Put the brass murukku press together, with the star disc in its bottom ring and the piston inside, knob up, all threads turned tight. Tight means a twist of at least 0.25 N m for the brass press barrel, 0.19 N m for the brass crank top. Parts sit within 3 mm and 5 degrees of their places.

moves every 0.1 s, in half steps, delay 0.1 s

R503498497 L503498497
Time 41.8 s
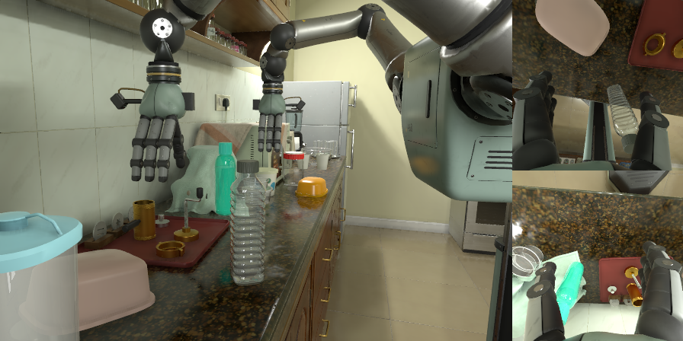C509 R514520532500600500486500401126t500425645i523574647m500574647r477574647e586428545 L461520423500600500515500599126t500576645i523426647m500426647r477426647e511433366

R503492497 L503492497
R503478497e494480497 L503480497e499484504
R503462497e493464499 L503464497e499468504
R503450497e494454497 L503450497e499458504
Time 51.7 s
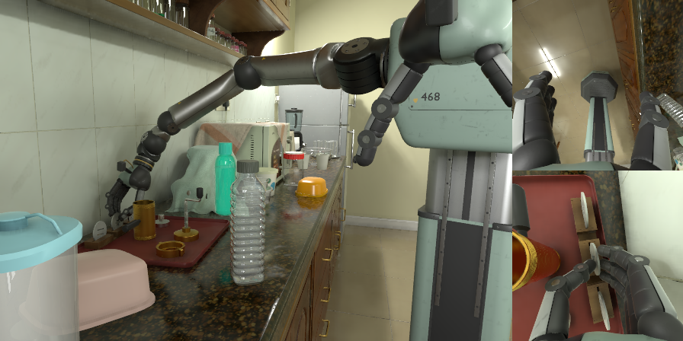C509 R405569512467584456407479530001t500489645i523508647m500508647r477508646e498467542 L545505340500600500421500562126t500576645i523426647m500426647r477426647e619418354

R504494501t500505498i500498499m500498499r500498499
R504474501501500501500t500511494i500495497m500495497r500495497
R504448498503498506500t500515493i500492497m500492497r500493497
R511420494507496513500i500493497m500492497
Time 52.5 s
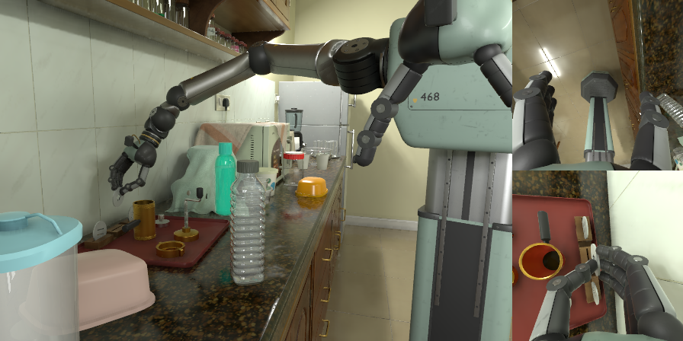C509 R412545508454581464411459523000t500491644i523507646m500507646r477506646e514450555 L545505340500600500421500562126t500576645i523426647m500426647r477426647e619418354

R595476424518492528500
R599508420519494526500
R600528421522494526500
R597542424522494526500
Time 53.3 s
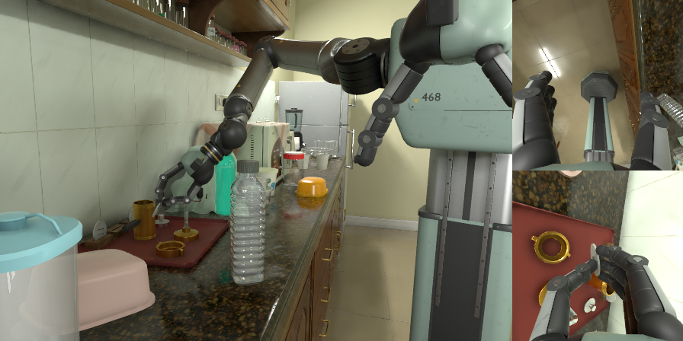C509 R448552478428566481433426498000t500491644i523507646m500507646r477506646e511452553 L545505339500600500421500562126t500576645i523426647m500426647r477426647e619418355

R522554488513500512500
R510528498
R504506501502500504500
hold
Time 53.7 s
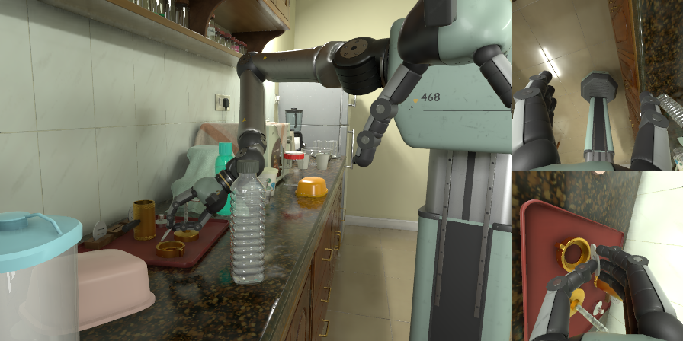C509 R453564474423562487439422490000t500491644i523507646m500507646r477506646e500464545 L545505339500600500421500562126t500576645i523426647m500426647r477426647e619418355

Rm500492496r500495498
R501500499
R499508499
R497516500
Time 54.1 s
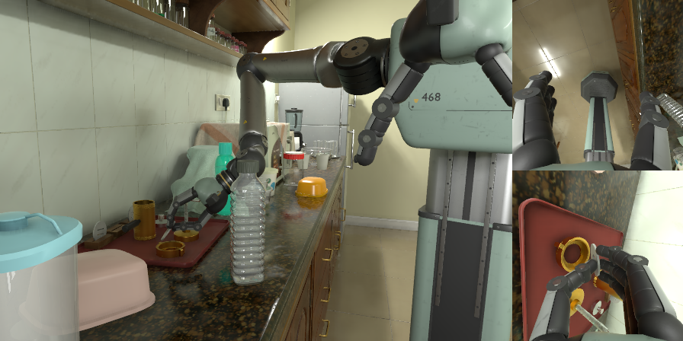C509 R453564474422561487440421490000t500491644i523507646m500507646r477506646e500465544 L545505340500600500421500562126t500576645i523426647m500426647r477426647e619418355

R499518501
R501518501
R501518501500500500500
R500516500
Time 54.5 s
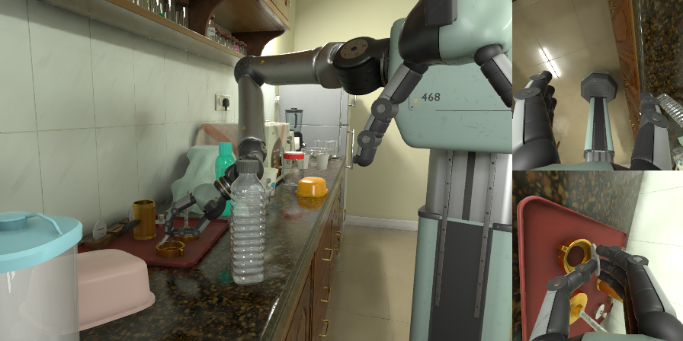C509 R452568474422561487440421490000t500491644i523507646m500507646r477506646e498467543 L545505340500600500421500562126t500576645i523426647m500426647r477426647e619418355

R497510500
R497506500t500510495i500495498m500494497r500496498
R496504502t500503498i500498499m500498499r500498499
Rt500499500i500501500m500500501r500499500
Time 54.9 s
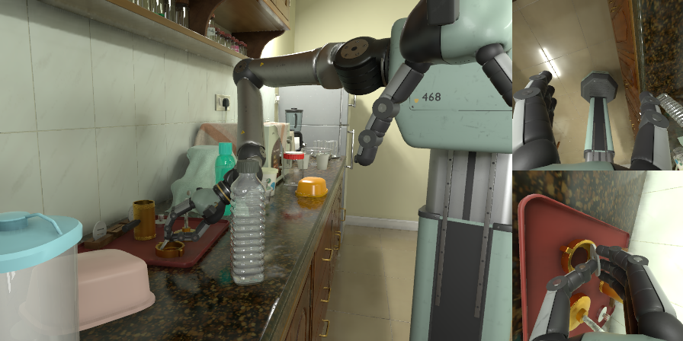C509 R452570474422561487440421490000t500492644i523507646m500508646r477507646e497469541 L545505340500600500421500562126t500576645i523426647m500426647r477426647e619418355

R496502502m500501500r500500499
Rt500499501i500501500r500501500
Rt500499500m500501499
Rt500497500i500502500m500503500r500503500
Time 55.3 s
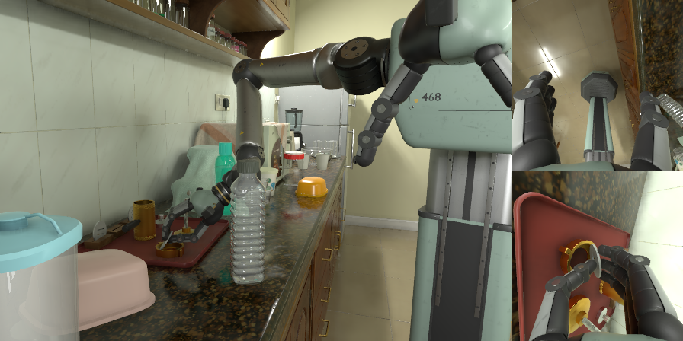C509 R451571474422561487439421490001t500490644i523509646m500509646r477508646e497469541 L545505340500600500421500562126t500576645i523426647m500426647r477426647e619418355

Rt500496500i500503500m500503500r500504500
Rt500496500r500503500
Rt500498500
Rm500501500
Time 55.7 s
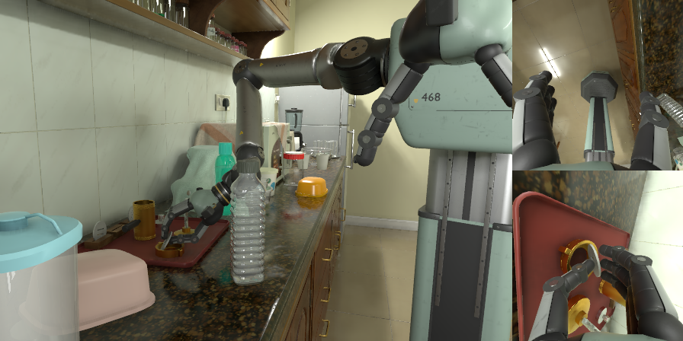C509 R451571474422561487440421490008t500486644i523512646m500512646r477511646e497469541 L545505340500600500421500562126t500576645i523426647m500426647r477426647e619418355

hold
Rt500501500
R500494500
hold
hold
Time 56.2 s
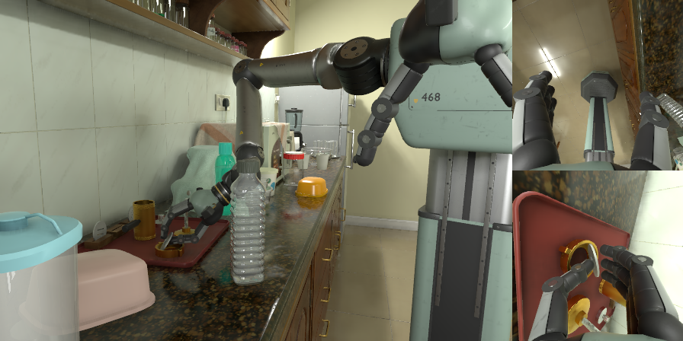C509 R450571474422561487440421490009t500486644i523512646m500512646r477511646e498469542 L545505340500600500421500562126t500576645i523426647m500426647r477426647e619418355

R503496500
hold
hold
R508498500
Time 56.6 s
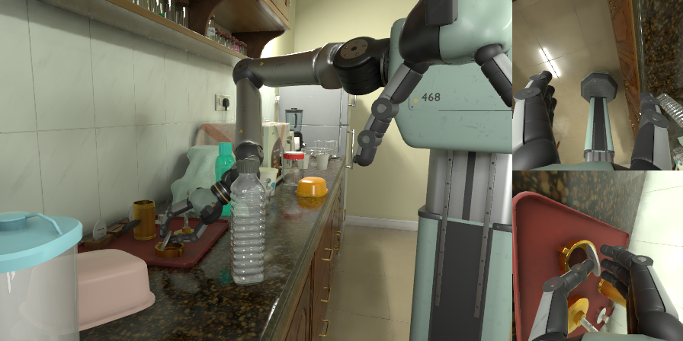C509 R450570474422561487439421490009t500486644i523512646m500512646r477511646e498468542 L545505340500600500421500562126t500576645i523426647m500426647r477426647e619418355

R513498501
R518498504
R523496505
R527496504
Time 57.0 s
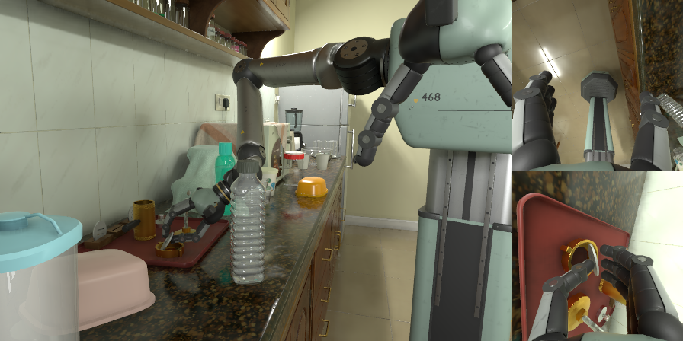C509 R453570475422561487439421490009t500486644i523512646m500512646r477511646e498469542 L545505340500600500421500562126t500576645i523426647m500426647r477426647e619418355

R527496504
R528496505
R530494506
R528490505m500501500r500501500
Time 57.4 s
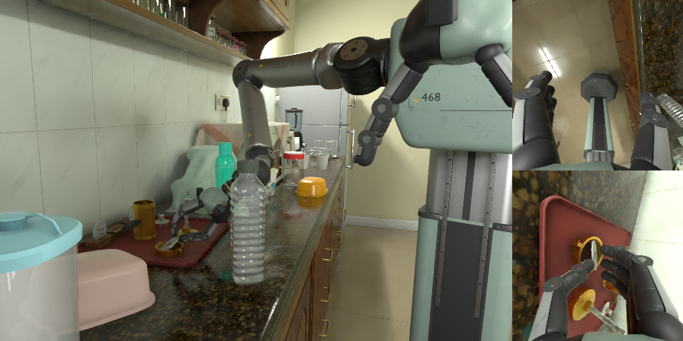C509 R458570476422562487439421490009t500486644i523512646m500512646r477511646e497470541 L545505340500600500421500562126t500576645i523426647m500426647r477426647e619418355

R526488505t500499500i500501500r500502500
R518490504
Rm500501500
Rt500499500i500501500
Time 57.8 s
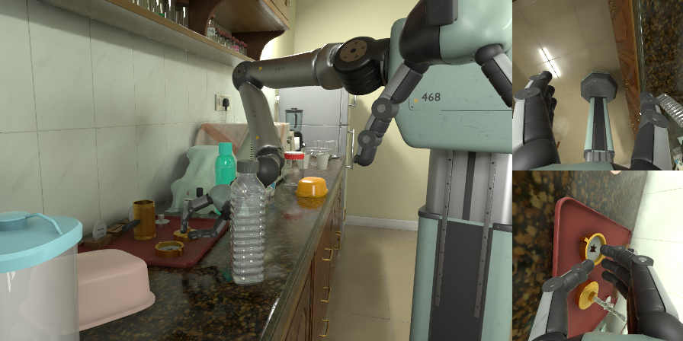C509 R462568476422562487439421490010t500486644i523513646m500513646r477513646e497470541 L545505340500600500421500562126t500576645i523426647m500426647r477426647e619418355

hold
R503496500t500497500i500503500m500502500r500503500
R504478498503498497500t500494500i500506500m500506500r500506500
R503460500505496491500t500491500i500509500m500509500r500509500
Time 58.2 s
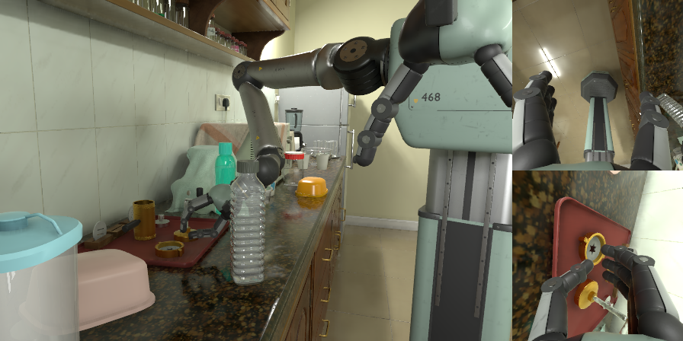C509 R462568476423562487439422489013t500484644i523515646m500515646r477515646e497471541 L545505340500600500421500562126t500576645i523426647m500426647r477426647e619418355

R503454503507494490500t500492500r500508500
R504456507507494490500
R504458507507494490500
R502460510507496490500i500501500e524466518
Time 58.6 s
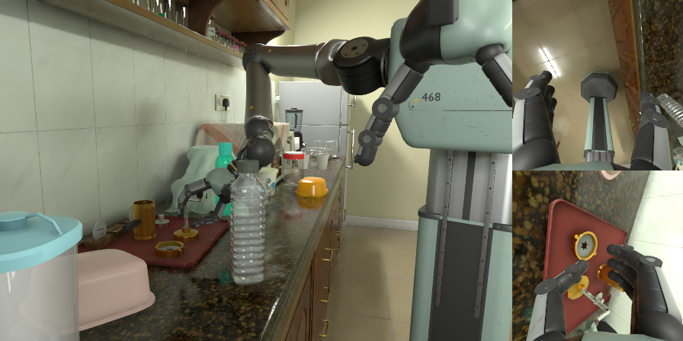C509 R462558476427567487435426483029t500476644i523523646m500523646r477523646e504457548 L545505340500600500421500562126t500576645i523426647m500426647r477426647e619418355

R499454513508494489500m500501500e519464509
R489434523512490481500e530448512
R482418539516488477500
R469422564518486473500
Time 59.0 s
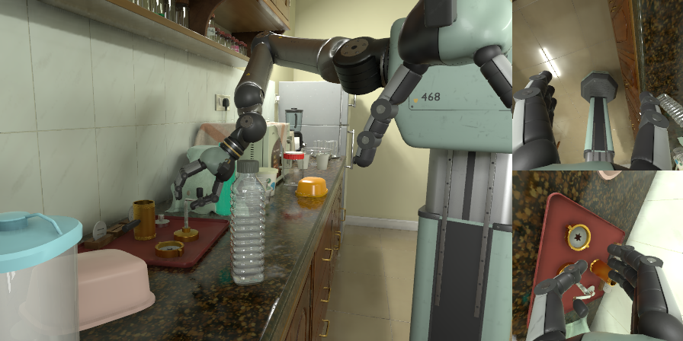C509 R459543480437577488428437472031t500475644i523523646m500523646r477523646e514444554 L545505339500600500421500562126t500576645i523426647m500426647r477426647e619418355

R458448584516484471500
R450482593516482471500
R446516595514480471500
R447540587511480471500
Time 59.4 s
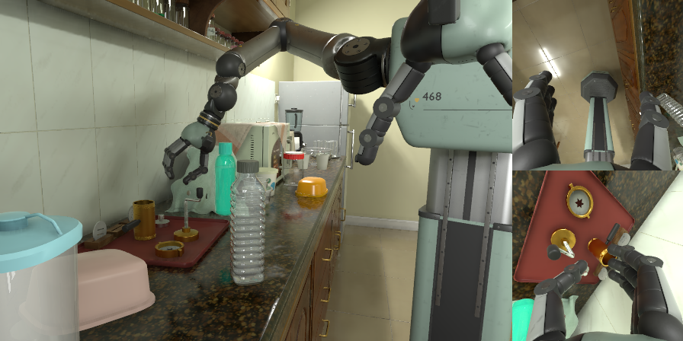C509 R451538498454589490422455457031t500475644i523523646m500524646r477524646e523436556 L545505340500600500421500562126t500576645i523426647m500426647r477426647e619418355

R448550583512480473500
R451558583512478473500
R455562579509480473500
R459564574508480474500
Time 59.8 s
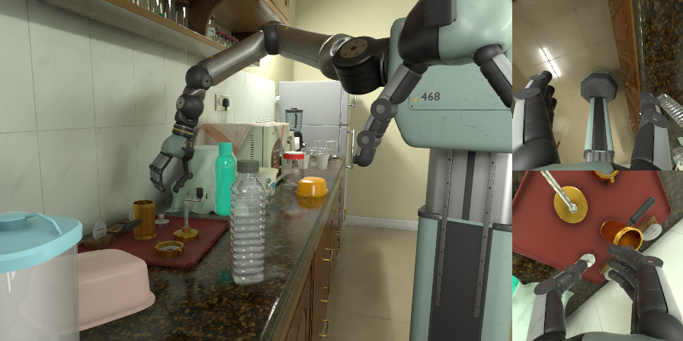C509 R438552518479597493423479440031t500475644i523523646m500524646r477524646e512442551 L545505340500600500421500562126t500576645i523426647m500426647r477426647e619418355

R462560566507482476500
R470546552505486483500
R481532537505490489500
R492516520503494494500
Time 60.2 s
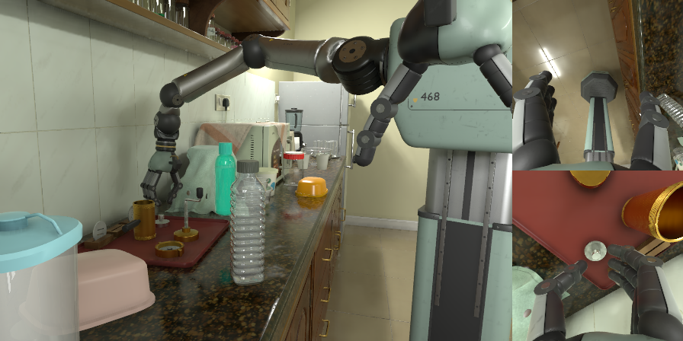C509 R432563529493600494428491431031t500475644i523523646m500524646r477524646e503451545 L545505340500600500421500562126t500576645i523426647m500426647r477426647e619418354

hold
hold
hold
R501512499
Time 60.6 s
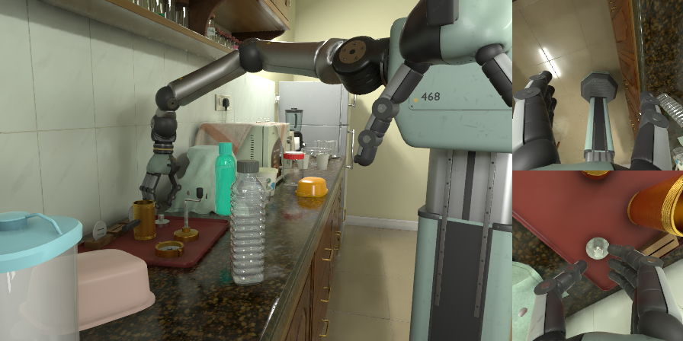C509 R431564531495600495429493430031t500475644i523523646m500524646r477524646e500454543 L545505340500600500421500562126t500576645i523426647m500426647r477426647e619418354

R501526496501502501500
R501534496
R501534499t500501500i500499500m500499500r500499500
R504528501500500500500t500504500i500495500m500495500r500496500
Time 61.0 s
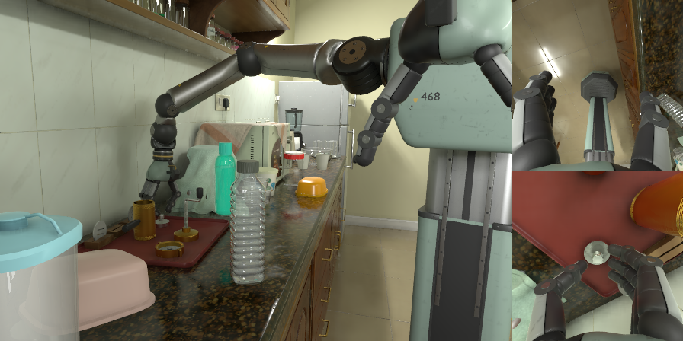C509 R430572530495600495428493431031t500475644i523523646m500524646r477523646e499458542 L545505340500600500421500562126t500576645i523426647m500426647r477426647e619418354

R504520501t500508500i500492500m500492500r500492500
R504510501t500510500i500490500m500490500r500490500
Rt500502500i500499500m500499500r500499500
Rt500505498i500498499m500498499r500499499
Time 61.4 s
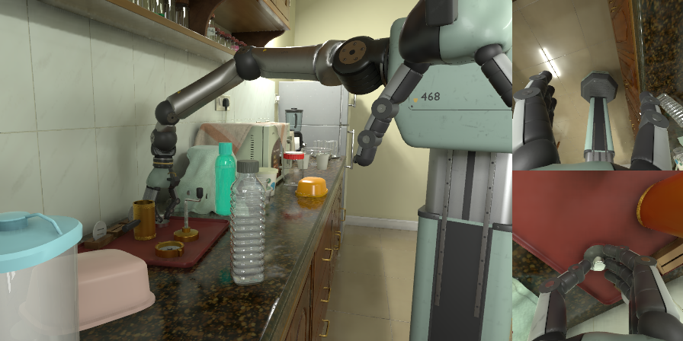C509 R431575530495600495428493431017t500482644i523516646m500517647r477516646e498460541 L545505340500600500421500562126t500576645i523426647m500426647r477426647e619418354

R503496500t500508496i500497498m500496498r500498498
Rt500512496i500493498m500492498r500493499
Rr500494499
Rt500507498
Ri500498500m500491498
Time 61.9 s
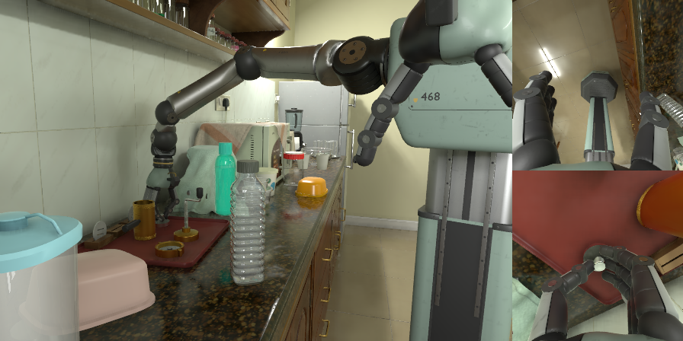C509 R431575530495600496428493431011t500488643i523510644m500517647r477511645e498460541 L545505340500600500421500562126t500576645i523426647m500426647r477426647e619418354

Rt500506498i500498500m500490497r500498500
hold
Rt500507498m500490497
Ri500499500r500499500
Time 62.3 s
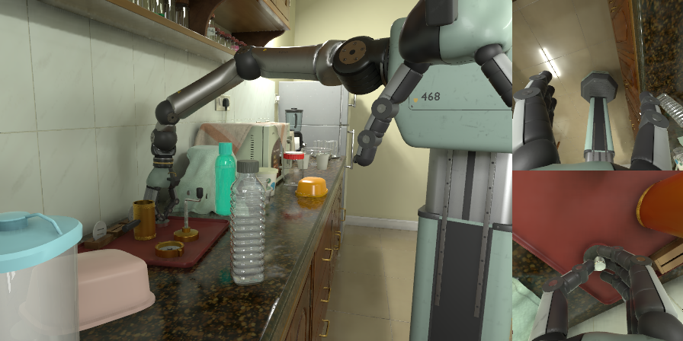C509 R431575530495600495428493431011t500488643i523508644m500516647r477509645e498460541 L545505340500600500421500562126t500576645i523426647m500426647r477426647e619418354

Rt500508497i500499500m500489497
Rr500499500
R503494500t500507498
R503476500500498500500t500506498
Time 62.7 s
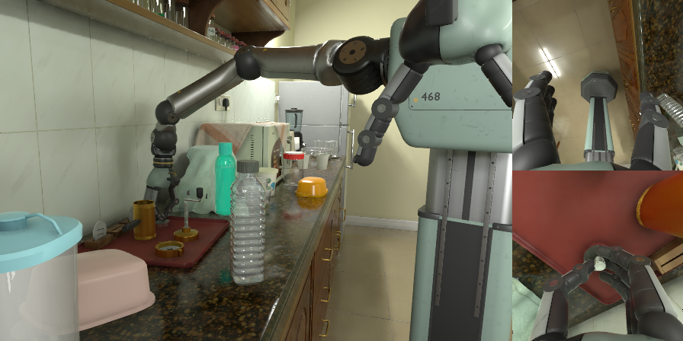C509 R431575530495600495428493431011t500488643i523507644m500516647r477508645e498459541 L545505340500600500421500562126t500576645i523426647m500426647r477426647e619418354

R504452498500494500500
R507420493500490500500m500491497r500501501
R511398480500488500500t500504499i500501501
R516392460500486500500t500503499
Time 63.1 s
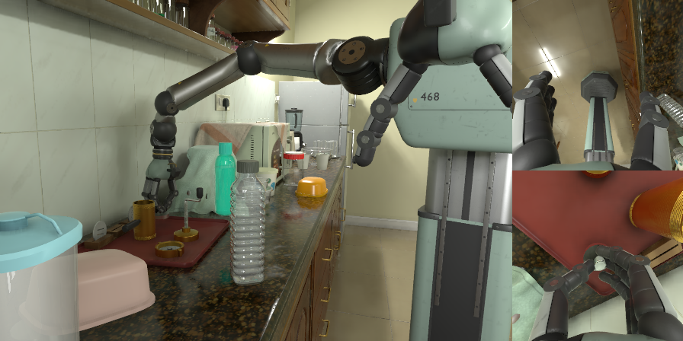C509 R431562529495600495432493427011t500488644i523507644m500516648r477509645e501451544 L545505340500600500421500562126t500576645i523426647m500426647r477426647e619418354

R521398437500484500500i500501501m500492497r500501500
R525426416501484499500t500502499i500501500r500501500
R529452398501486499500i500501500r500502500
R531480386499484499500t500502500m500493498
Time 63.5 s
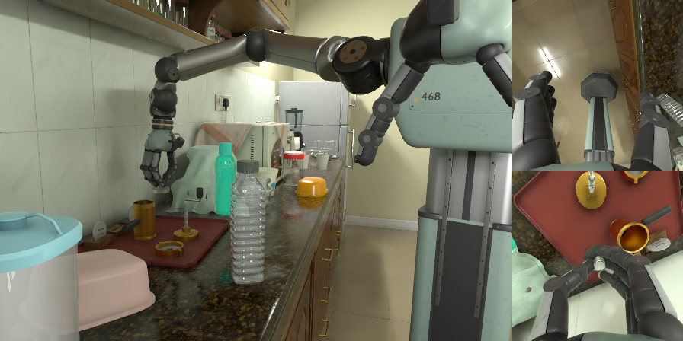C509 R435544513495600495441494419012t500487644i523508645m500516647r477510645e503446544 L545505340500600500421500562126t500576645i523426647m500426647r477426647e619418355

R531500386500484500500t500503499e471528475
R533524390500484500500t500504498m500492497r500499500e464532465
R533546399499484499500t500505498r500499500e460548461
R525568422499486499500e462582467
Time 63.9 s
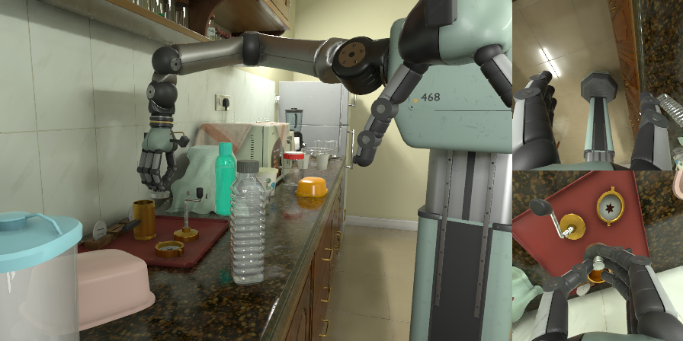C509 R441546488496600495451494413012t500486644i523509645m500515647r477510645e496453538 L545505339500600500421500562126t500576645i523426647m500426647r477426647e619418355

R519584446500488500500m500493498e473606479
R511574471499490501500
R507554490499492501500
R504526498
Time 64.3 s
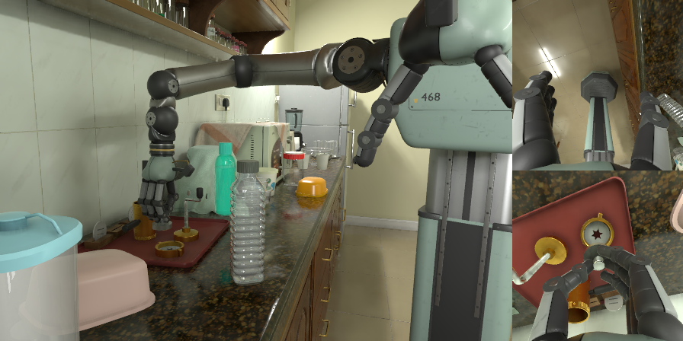C509 R444561478497600494458494409012t500486644i523509645m500516647r477510645e493467535 L545505339500600500421500562126t500576645i523426647m500426647r477426647e619418355

R506506500
hold
hold
R511500497
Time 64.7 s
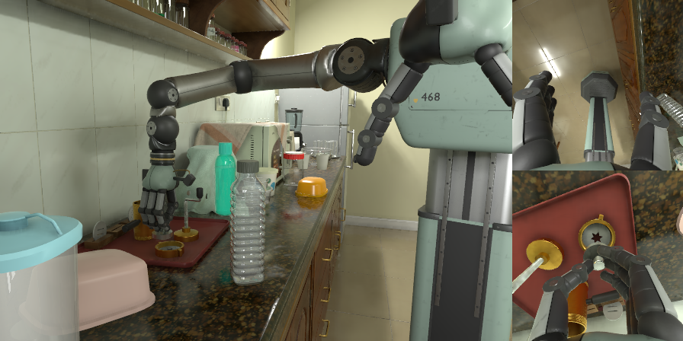C509 R444565477497600494460493409012t500486644i523509645m500516647r477510645e492470534 L545505339500600500421500562126t500576645i523426647m500426647r477426647e619418355

R522504491
R528510488
R527516490
R518522493
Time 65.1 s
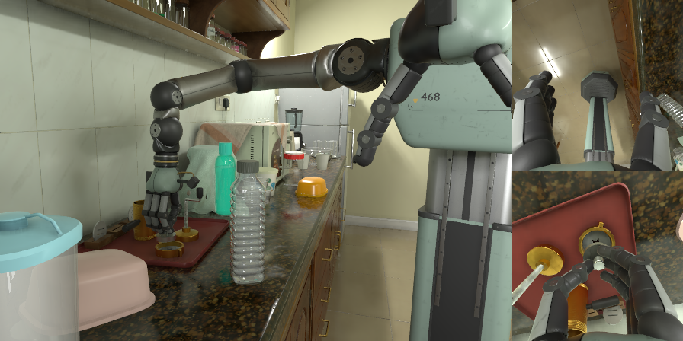C509 R448567475497600494460493409012t500486644i523509645m500516647r477510645e492470534 L545505340500600500421500562126t500576645i523426647m500426647r477426647e619418355

R508522500
R503518503
R501510501t500503499r500501500
R504502501
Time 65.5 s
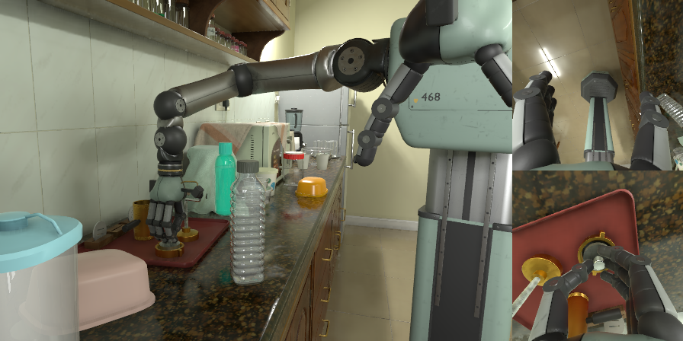C509 R449572475497600494460493409012t500486644i523509645m500516647r477510645e492473534 L545505340500600500421500562126t500576645i523426647m500426647r477426647e619418355

R504498501
hold
hold
Rm500495498
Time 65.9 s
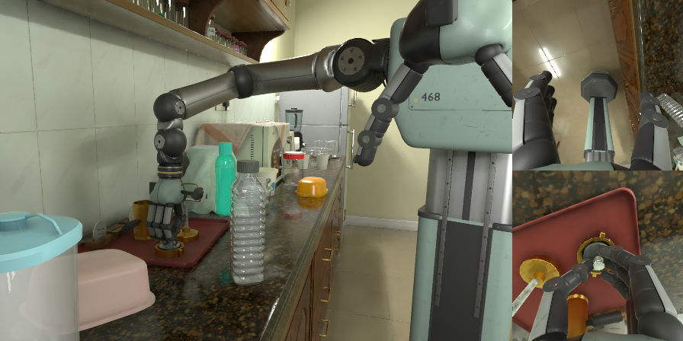C509 R449573475497600494460493409012t500486645i523509645m500516648r477511645e492474534 L545505340500600500421500562126t500576645i523426647m500426647r477426647e619418355

Rt500501500m500498500
Rt500499500m500501500
Ri500501500r500501500
Rt500499500i500502500m500501500r500502500
Rt500499500m500501500
Rt500497500i500504500m500503500r500504500
Rt500494500i500508501m500505500r500506501
R504498501i500508501m500503499r500506501
Ri500506501m500501499r500505501
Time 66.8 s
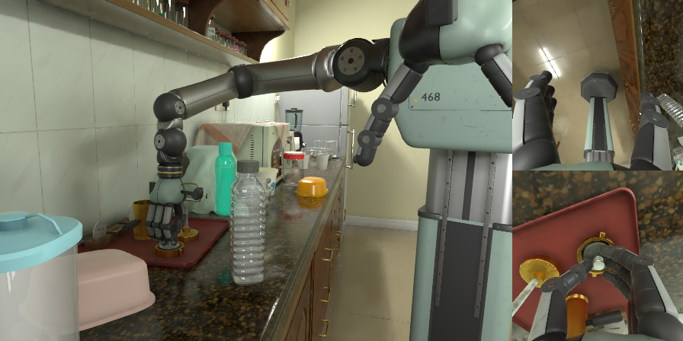C509 R449573475497600494460493409019t500483645i523513646m500519648r477515646e492474534 L545505340500600500421500562126t500576645i523426647m500426647r477426647e619418355

hold
Ri500502500
R504494501500498500500t500498500i500502500m500501500r500502500
R504482501500494500500t500495500i500505500m500504500r500505500
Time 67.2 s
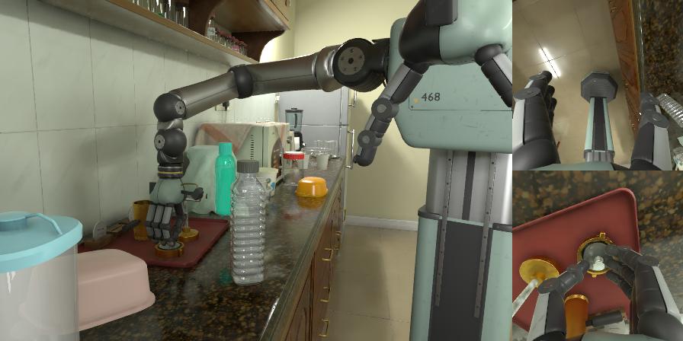C509 R449573475497600494460493409024t500479645i523519646m500520647r477519647e492474534 L545505340500600500421500562126t500576645i523426647m500426647r477426647e619418355

R501466501500486500500t500492500i500508500m500508500r500508500
R497448506500462500500t500489500i500511500m500510500r500511500
R493436513503436500500t500488500i500512500m500511500r500512500
R482428524503418500500t500488500i500512500m500511500r500512500
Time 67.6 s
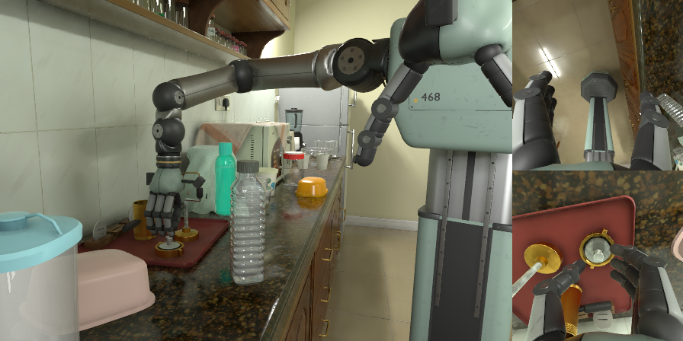C509 R449564475499600494481494402041t500470645i523528646m500529647r477529647e492470534 L545505340500600500421500562126t500576645i523426647m500426647r477426647e619418355

R477436533503416500500t500488500i500512500m500512500r500512500
R482456527503438500500t500489500i500510500m500511500r500510500
R492480517501466499500
R496490513500480500500
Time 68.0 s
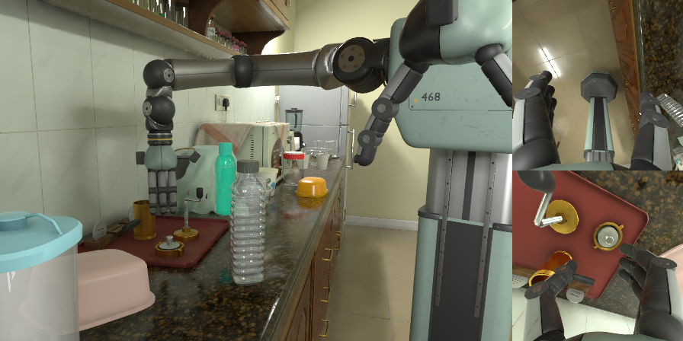C509 R444553480501600496532496405067t500458645i523542647m500542647r477542647e493466535 L545505340500600500421500562126t500576645i523426647m500426647r477426647e619418355

R496490513501484501500
R499490513501486501500
R499490510500484500500
R496490510500484500500e498498496 Le492502503
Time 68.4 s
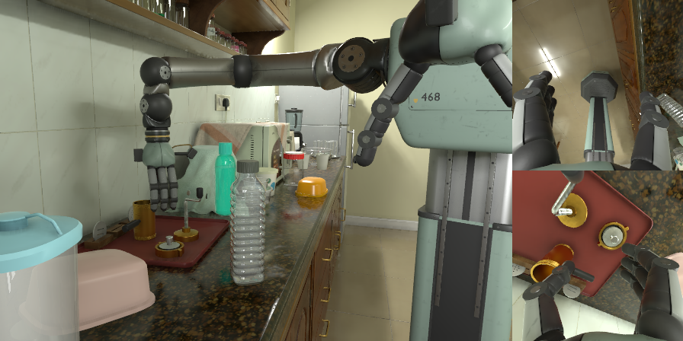C509 R442551483502600496545496411071t500455645i523543646m500544647r477543647e493466535 L545505340500600500421500562126t500576645i523426647m500426647r477426647e619418355

R496490510501484501500e496494496
R496492513501482501500e497486494
R496488513500482500500
R496488513500484500500
